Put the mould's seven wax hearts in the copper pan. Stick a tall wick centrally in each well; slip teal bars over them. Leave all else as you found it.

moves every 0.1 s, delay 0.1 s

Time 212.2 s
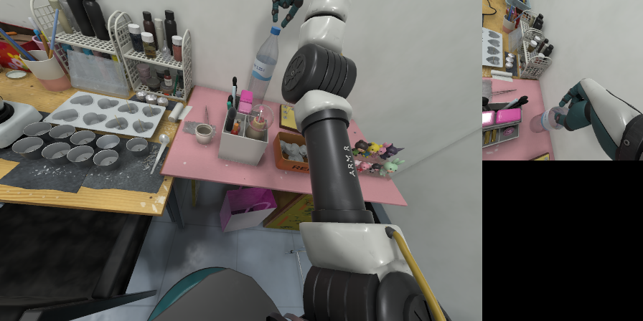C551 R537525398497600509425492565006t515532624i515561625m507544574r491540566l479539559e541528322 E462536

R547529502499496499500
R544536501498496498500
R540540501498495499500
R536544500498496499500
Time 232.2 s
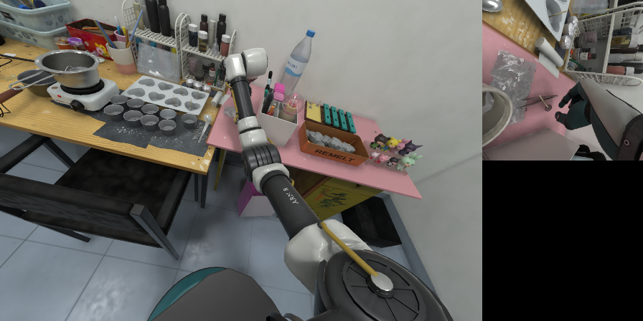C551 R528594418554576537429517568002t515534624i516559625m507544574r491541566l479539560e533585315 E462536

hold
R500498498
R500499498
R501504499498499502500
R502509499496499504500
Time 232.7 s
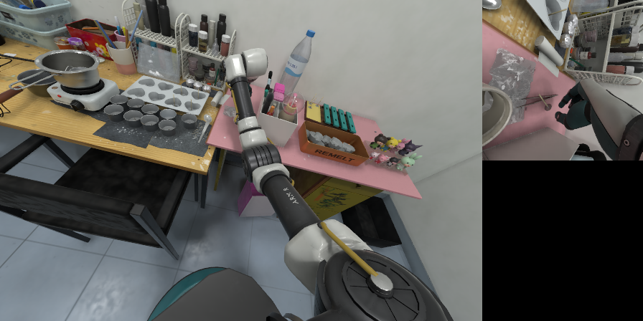C551 R528594418554576537429517569002t515534624i516559625m507544574r491541566l479539560e533586315 E462536

R504512499495499505500
R503513499496499505500
R502511499
R500508499499500501500
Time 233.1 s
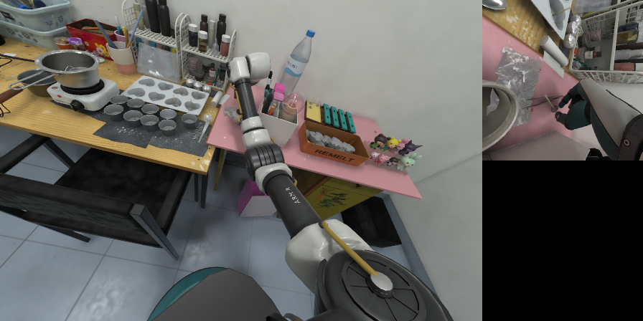C551 R529600418549581533427517567002t515534624i516559625m507544574r491541566l479539560e536585316 E462536

R499507499
R499506498
R500503498
hold
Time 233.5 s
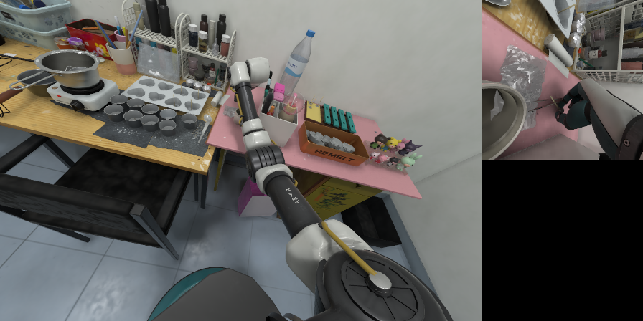C551 R529604418548582532427517566002t515534624i516559625m507544574r491541566l479539560e536586315 E462536

Ri500501501
hold
hold
Ri499502500
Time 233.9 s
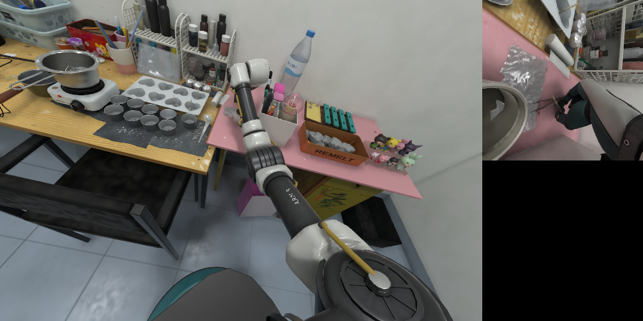C551 R529604418548582532427517566002t515534624i516558625m507544574r491541566l479539560e536587315 E462536

hold
Rt500504500i500496500
hold
Rt500504500i500496500
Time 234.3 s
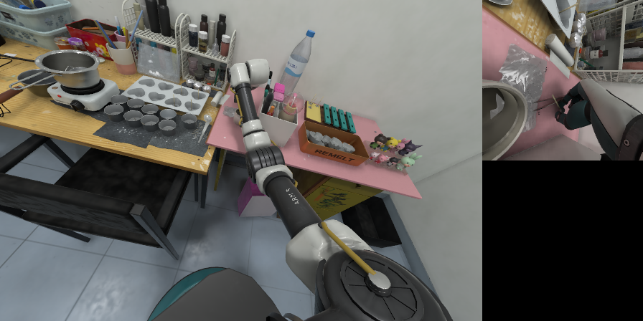C551 R529604418548582532427517566001t515535624i516558625m507544574r491541566l479539560e536586315 E462536

Rt500504500i501494499
Rt500504500
Rt500501500i500498500
Rt501502499i501498499m500500499r500500499l500500499
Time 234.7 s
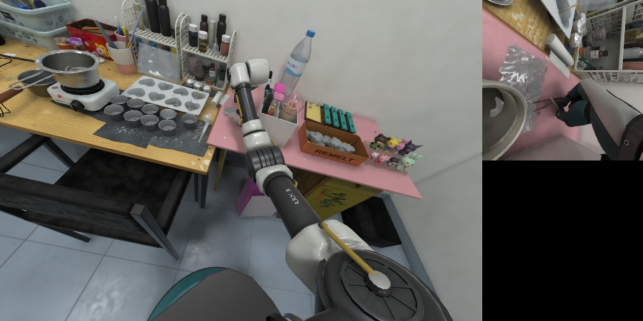C551 R529604418548582532427517566000t515539625i516554626m507544574r491541566l479539560e536586315 E462536

R501496499m500500498r500500498l500500498
R500493499t501505499i501496499m500500497r500500497
R500488498l501500498
R500484498
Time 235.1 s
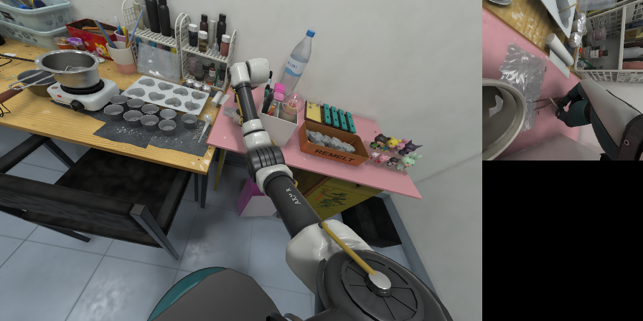C551 R529604418548582532427517566000t515539624i517554626m507544572r491541564l478539558e536586315 E462536

R500481498
R500482499
hold
R500495498
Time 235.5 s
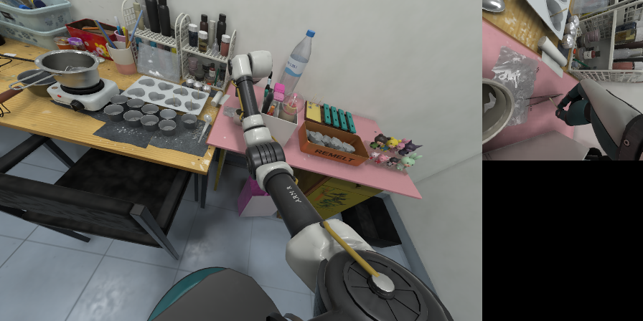C551 R529597418548582532427517566000t515540625i517554626m507544571r491541563l479539557e535583316 E462536

R500498498
hold
hold
hold
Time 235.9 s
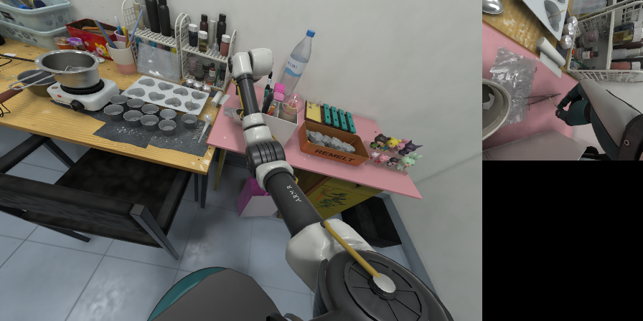C551 R529597418548582532427517566000t515540625i517554626m507544571r491541563l479539557e535583317 E462536

hold
R496494496500502503500
R492489494501505505500
R486485490501509509500
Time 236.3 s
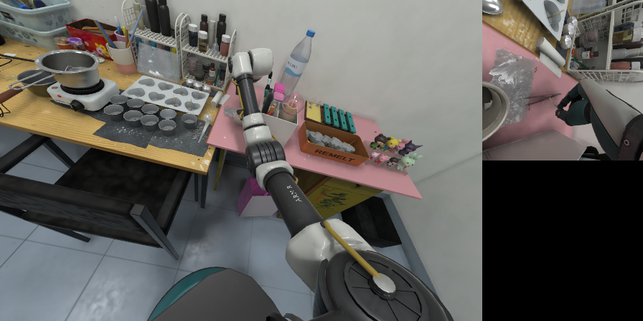C551 R529596418547582532427516567000t515540625i517554626m507544571r491541563l479539557e535583316 E462536

R483485486501513511500
R481485484501514513500
R480487483501515514500
R482488483501515514500
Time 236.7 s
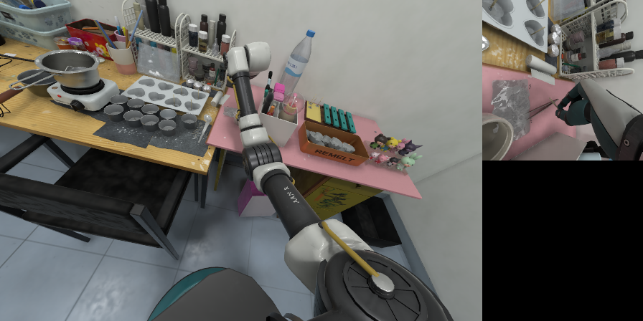C551 R522592413540588526437505578000t515540625i517553626m507544571r491541563l479539557e533585315 E462536

R483490482501515514500
R483491481501515514500
R484492480501515514500
R486493479501515514500
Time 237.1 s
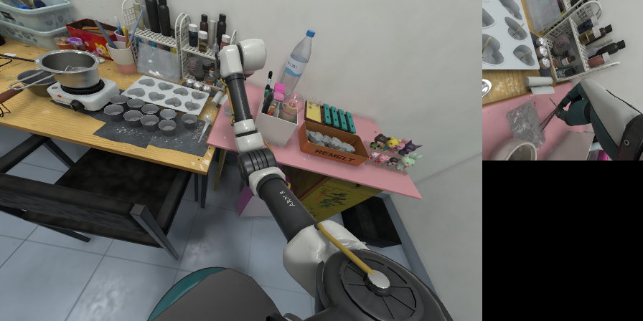C551 R515588406526594521455493589000t515540625i517553626m507544571r491541563l479539557e531589313 E462536

R487494479501515514500
R488496479501515514500
R488497479501514514500
R489498478501515514500
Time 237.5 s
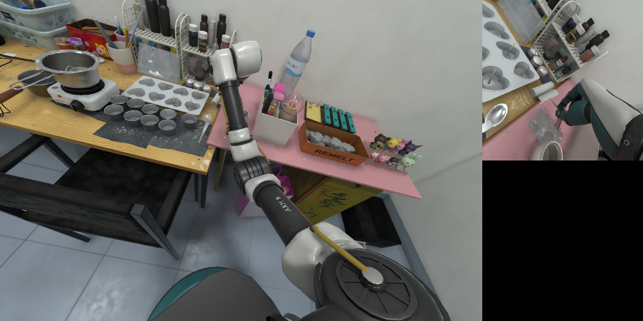C551 R509587398511598519477484596000t515540625i517553626m507544571r491541563l479539557e529595309 E462536

R491499478502515514500
R492500478502515514500
R493501478501515514500
R494502478501515514500
